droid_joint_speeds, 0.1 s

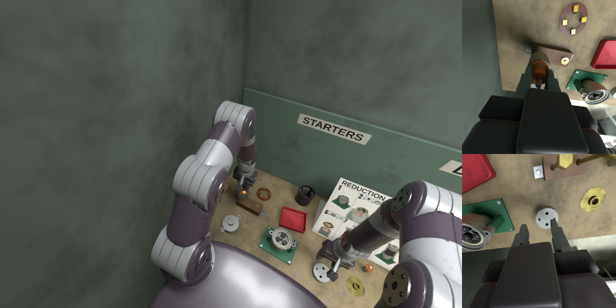R joints 4 32 47 103 -13 -3 10, 336 -203 110, 1 1 -100, 0 -100 -1, 46. L joints 3 42 22 98 0 18 -3, 441 208 164, -1 0 -100, -1 -100 0, 30. Torso joints 903. Base. Camera 11 38 926, 57 32 -75, 48 -88 0

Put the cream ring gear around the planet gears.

[0.72, 0.36, -0.10, -0.26, -0.39, 0.00, -0.34, 0.51, 0.00, 0.00, 0.00, 0.00, 0.00, 0.00, 0.00, 0.79, 0.000, 0.000, 0.000, 0.00]
